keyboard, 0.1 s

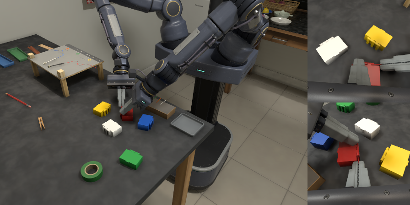R -114 579 766, 6 60 -79, -100 0 -7, 0. L -99 562 705, -68 73 -5, -7 0 100, 0. Camera 603, 1 59 80, 100 -2 0

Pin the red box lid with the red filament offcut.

R> a1 x1
